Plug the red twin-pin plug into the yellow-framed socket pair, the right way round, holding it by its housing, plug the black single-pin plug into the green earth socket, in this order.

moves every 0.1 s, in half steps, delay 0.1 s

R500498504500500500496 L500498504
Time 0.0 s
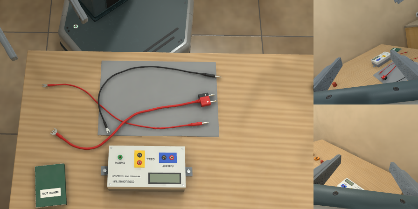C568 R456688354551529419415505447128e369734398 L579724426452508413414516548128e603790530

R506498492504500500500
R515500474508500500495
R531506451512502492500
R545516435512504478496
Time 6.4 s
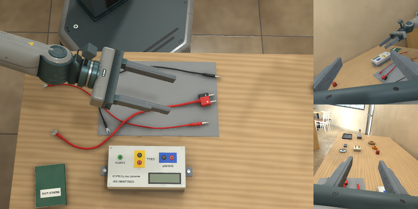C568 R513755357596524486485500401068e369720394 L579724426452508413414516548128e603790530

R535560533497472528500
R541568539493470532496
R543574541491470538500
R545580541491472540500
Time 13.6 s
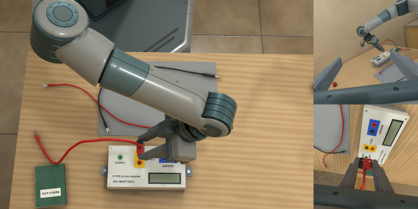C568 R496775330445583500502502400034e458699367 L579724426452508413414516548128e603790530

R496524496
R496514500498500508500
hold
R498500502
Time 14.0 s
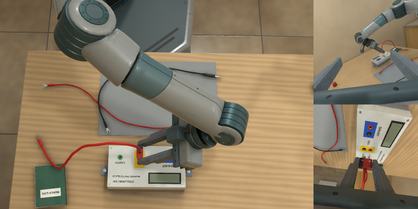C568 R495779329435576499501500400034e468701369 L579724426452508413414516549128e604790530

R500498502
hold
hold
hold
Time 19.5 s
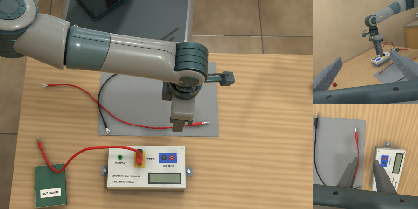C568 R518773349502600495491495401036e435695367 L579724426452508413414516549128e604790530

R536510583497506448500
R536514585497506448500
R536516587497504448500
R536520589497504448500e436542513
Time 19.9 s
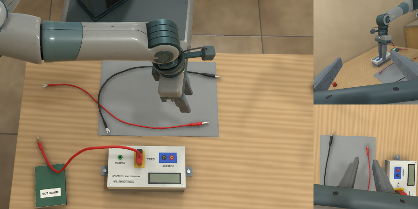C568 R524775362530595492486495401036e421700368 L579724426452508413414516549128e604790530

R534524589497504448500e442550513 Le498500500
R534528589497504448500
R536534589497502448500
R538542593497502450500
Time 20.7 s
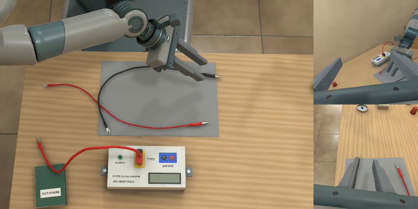C568 R536788389571569486481499402036e409723372 L579724426452508413414516549128e603790530

R518538520
hold
hold
hold
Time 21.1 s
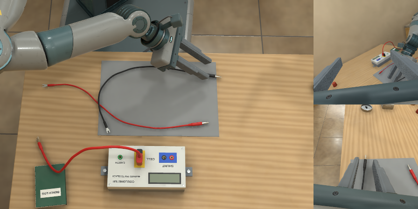C568 R539795393573566486481500402036e412731372 L579724426452508413414516549128e604790530

hold
R508508500
R514516498
R520524498498498500500
R518528498
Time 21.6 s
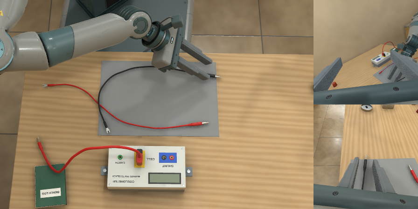C568 R540796392573566486481500402036e413732372 L579724426452508413414516549128e604790530

R512526500
R506522500
hold
hold
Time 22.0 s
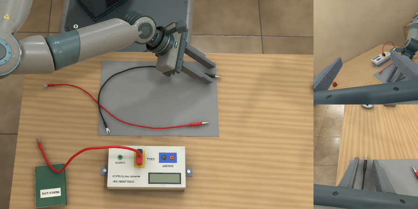C568 R542800392574566486482499402036e416735372 L579724426452508413414516549128e604790530

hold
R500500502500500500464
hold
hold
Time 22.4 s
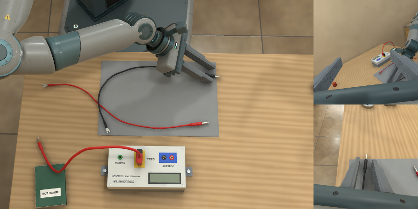C568 R543801392574566486482500402015e416736372 L579724426452508413414516549128e604790530

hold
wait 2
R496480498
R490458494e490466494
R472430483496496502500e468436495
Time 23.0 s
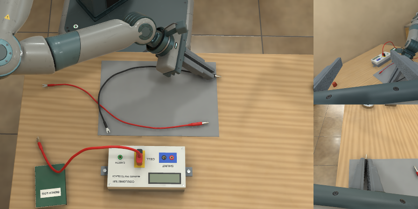C568 R542801392574566486482500402008e416736372 L579724426452508413414516549128e603790530

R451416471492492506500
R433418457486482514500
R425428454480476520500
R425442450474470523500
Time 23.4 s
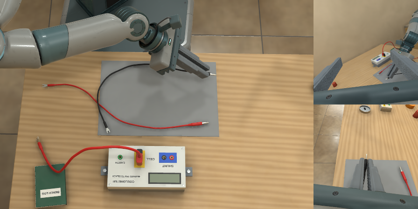C568 R536789388572568486486495401009e409724372 L579724426452508413414516549128e603790530

R429454452473468525500e450418515 Le500500498
R433462453473466527500
R437466455473466527500
R437470455473466527500
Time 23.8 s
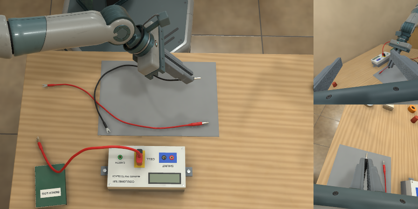C568 R524781379565575488504480402008e399711374 L579724426452508413414516548128e603790530

R437474453471468527500
R437478453471468527500
R439480453471468529500
R439482453471468529500
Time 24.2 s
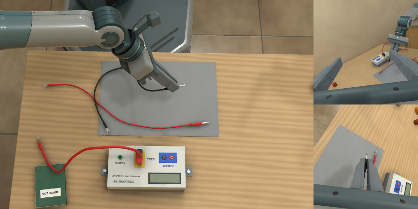C568 R514777371556582486526467409008e393705377 L579724426452508413414516549128e603790530

R441482451471466529500e482476510
R441484453471466527500
R443484453471466527500
R445486453471468527500
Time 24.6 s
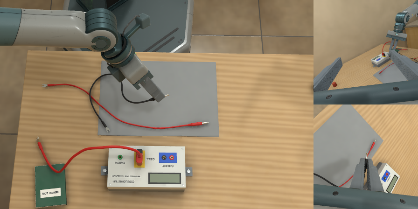C568 R504774362545587482550458424008e389701380 L579724426452508413414516549128e604790530

R449488455473468527500
R451490457473468527500
R453492457471468527500
R457494459471468527500
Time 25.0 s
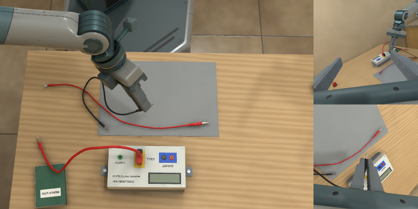C568 R495773355537590475568456442008e387700381 L579724426452508413414516549128e604790530

R459494459471468527500
R463496463471468527500e500490500
R467496463471468527500
R469498467471468527500
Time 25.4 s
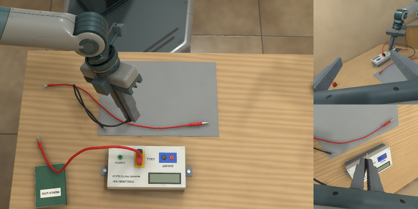C568 R489772348529590467583459463008e386699382 L579724426452508413414516549128e604790530

R473498469471468527500
R477500471471468527500
R479500470471468527500
R483502472471468527500
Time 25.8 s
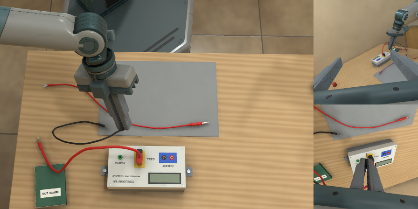C568 R485773343524588458593467482008e386699382 L579724426452508413414516549128e603790530

R485504474471468527500
R488504478471466527500
R490506478471466527500
R492510478471468527500
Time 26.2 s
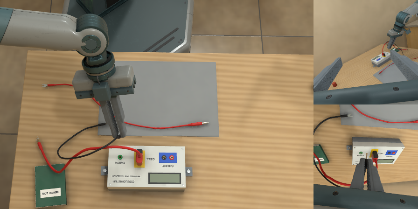C568 R482774338519583448598480504008e386700381 L579724426452508413414516549128e603790530

R495514474473470525500
R499522472476476521500e514518490
R501528470484482514500
R502524480
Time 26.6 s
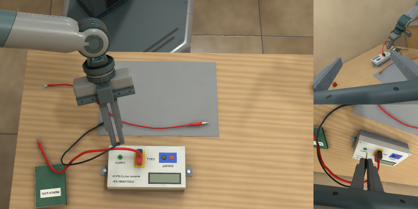C568 R482777333518577438597497524008e388702380 L579724426452508413414516549128e603790530

hold
R500502498498498500500
hold
hold
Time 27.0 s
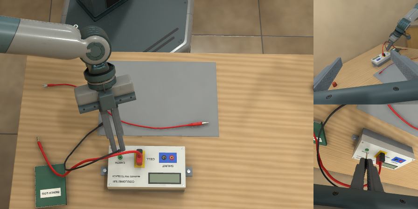C568 R482779331518576437596500528008e388703380 L579724426452508413414516549128e603790531

hold
hold
hold
hold
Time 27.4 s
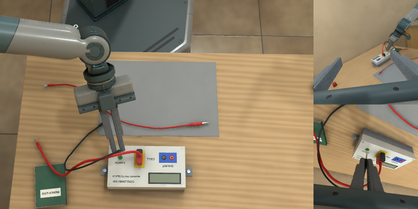C568 R482779331518575437596500528008e388703380 L579724426452508413414516549128e603790531

hold
R500508502492500502500
R502516502486500502500
R502520504
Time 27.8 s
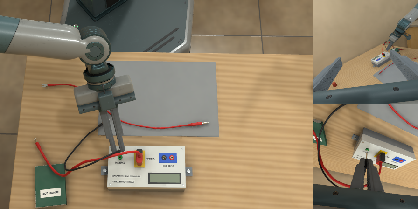C568 R482779331518575436596500528008e388704380 L579724426452508413414516549128e603790531

R502516504
R502514504
R500512502
hold
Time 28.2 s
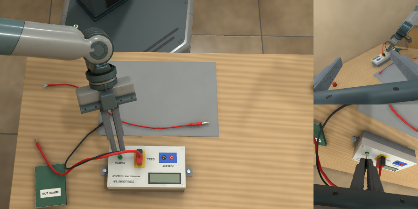C568 R482783331518572433596502528008e390705379 L579724426452508413414516549128e603790530

R500506502500500500500
hold
hold
hold
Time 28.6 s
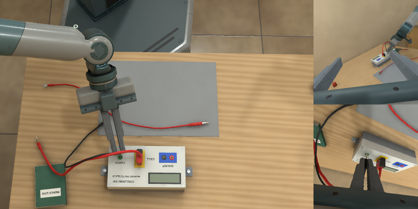C568 R482784331518571432596502527008e390706379 L579724426452508413414516549128e603790531

hold
hold
hold
R500506502
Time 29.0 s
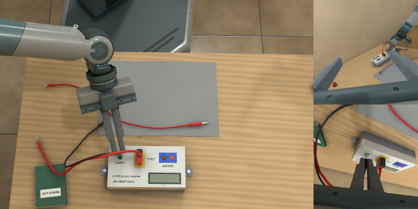C568 R482784331518571432596502527008e390706379 L579724426452508413414516549128e603790531

R500512502
R500518502
R500524502
R498530504
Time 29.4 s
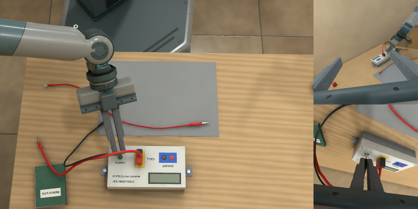C568 R482784331518570431596502527008e391706378 L579724426452508413414516548128e603790531

R498534506
R496536508e502518498
R496534510
hold
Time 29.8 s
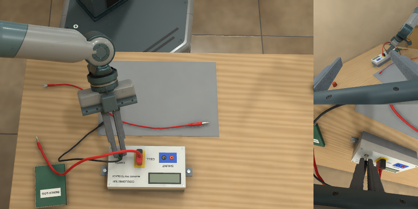C568 R482786330518569430596503527009e391707378 L579724426452508413414516549128e603790530

hold
R498498506
R498490506
R498488504
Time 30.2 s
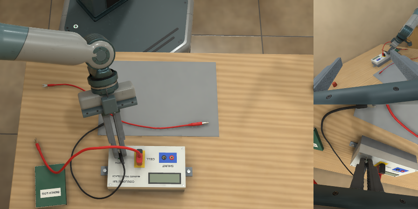C568 R482789331518571432596502528008e391709378 L579724426452508413414516549128e604790530

R500486502
R500490502
hold
hold
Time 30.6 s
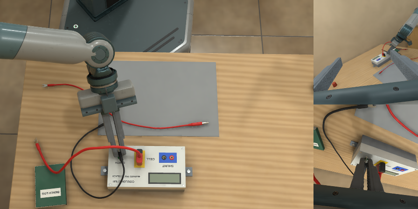C568 R482787331518572432596502527008e391708378 L579724426452508413414516549128e604790530

R500496502
hold
hold
R498478510500502500500
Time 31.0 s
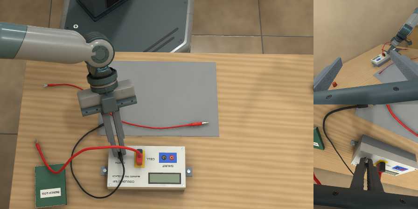C568 R482787331518572432596502527008e391708378 L579724426452508413414516549128e604790530

R496460520502506498500
R497454532506516496500
R499462538510530494500
R501474540514538492500
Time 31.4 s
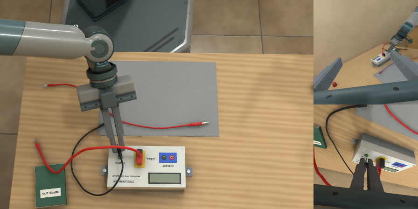C568 R481783333516572433597501524008e390707379 L579724426452508413414516549128e604790530

R505484538516544492500
R505490538518546492500
R507494538518546492500
R509496540518546490500
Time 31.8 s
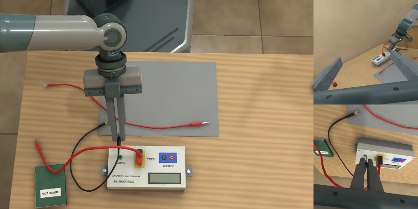C568 R482780340504578437600494499008e399705375 L579724426452508413414516548128e604790530

R511498542518546490500
R513502544518546490500
R517504546518544492500e556490479
R519508546518544492500e558492481
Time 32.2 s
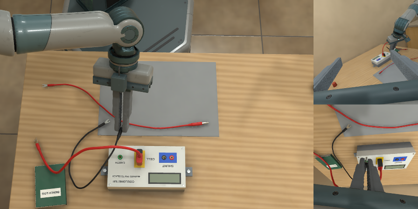C568 R484780346493584446596490472008e407704371 L579724426452508413414516549128e604790530

R521510546518546490500e554494483
R523514547518546490500
R525514545518546490500
R525516547518544490500
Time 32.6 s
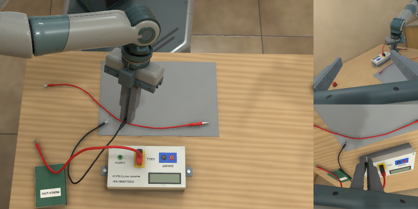C568 R487782352487589456587489451008e414703369 L579724426452508413414516548128e603790530

R527518545518544490500
R529518545518544490500
R531520545520546490500
R531522543520546490500
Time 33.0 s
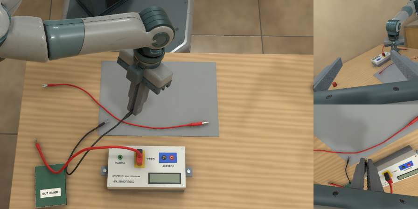C568 R492785360482594471569491428008e422705367 L579724426452508413414516548128e603790530

R533526543518546490500
R535530541518544490500
R537536543516542490500
R541550545514536492500e540530495
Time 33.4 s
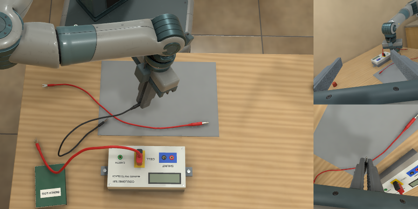C568 R496789366481597484550495414008e426708367 L579724426452508413414516548128e603790530

R541562545512528494500e542532495
R533562535
R523552524504508496500
R512532512
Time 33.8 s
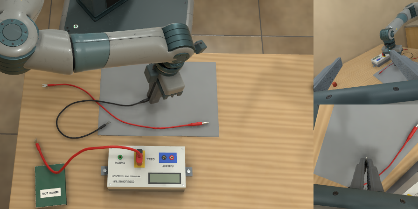C568 R503798373483598494535500406008e432713366 L579724426452508413414516548128e604790530

R504516506500502498500
R500506504
hold
hold
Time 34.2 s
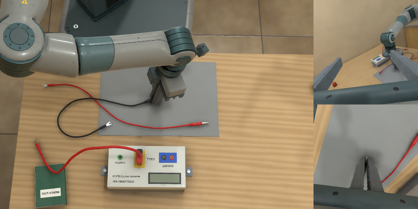C568 R504803374484599495533500406008e433715366 L579724426452508413414516549128e604790530

hold
hold
hold
hold
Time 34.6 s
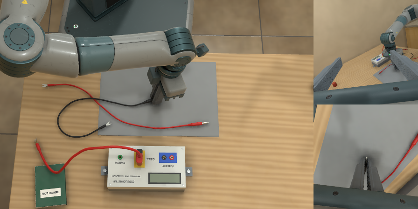C568 R504803374484599495533500406008e433715366 L579724426452508413414516549128e604790530

hold
hold
hold
R498498502500500500528
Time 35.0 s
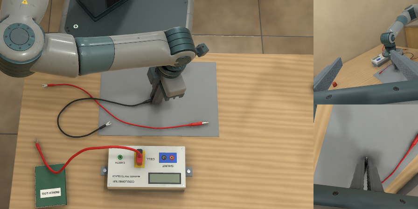C568 R504803374484599495533500406008e433715366 L579724426452508413414516549128e604790530

hold
hold
R500498502
R500494502502500494500
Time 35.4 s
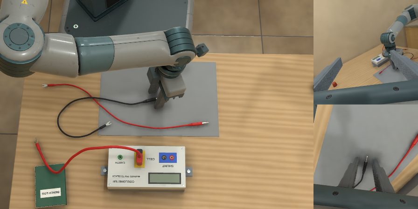C568 R504803374484599495533500406036e433715366 L579724426452508413414516549128e604790530

R498488500506500482500
R496484500509500470500
R494484500513500462500
R494484500515500458500
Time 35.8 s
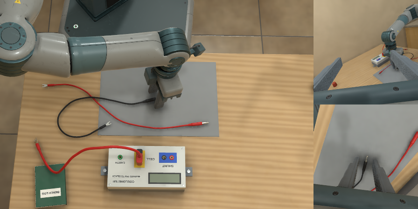C568 R504801374491600497533500406036e427715367 L579724426452508413414516549128e604790530

R494486500515500456500
R496488500515500454500
R494488500515500454500
R494488498515500454500
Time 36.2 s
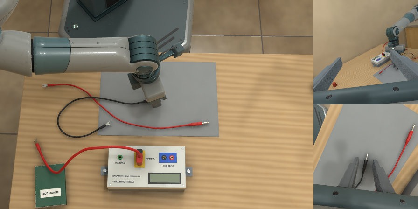C568 R503800374515599506533500406036e410717371 L579724426452508413414516549128e604790530

R492488498515500454500
R492490498515502454500e411506544
R492490498515502454500
R492492498515502454500
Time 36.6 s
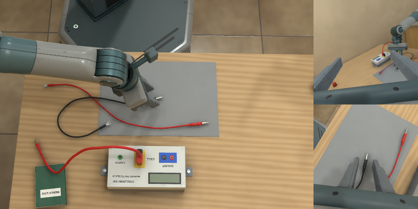C568 R502798374539591514533500406036e393719377 L579724426452508413414516549128e604790530

R492492498515500454500
R492492498515500454500
R492492496515500454500
R494494496513502460500
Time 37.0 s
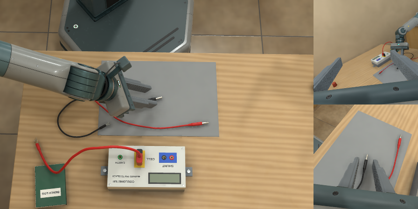C568 R501797373560577522533500406036e383720384 L579724426452508413414516549128e603790530

hold
R498496498504502486500
hold
hold
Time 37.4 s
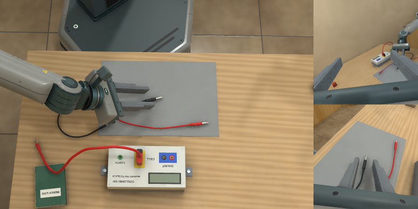C568 R500797372573563525533500405036e378722387 L579724426452508413414516549128e603790530

hold
hold
R508508506500508500500
R512518510498514500500
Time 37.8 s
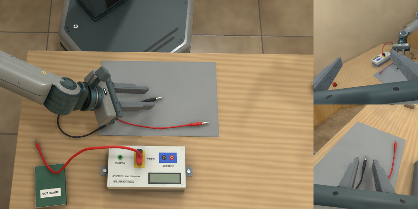C568 R500797372574563525532500405036e378722387 L579724426452508413414516549128e603790530

R512524512498514500500
R508522508
R504514504500504500500
hold
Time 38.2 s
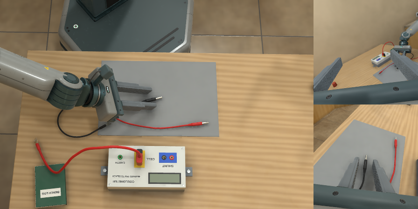C568 R502801373575563520526500403036e378723387 L579724426452508413414516549128e603790530

hold
R500500502500500500464
hold
hold
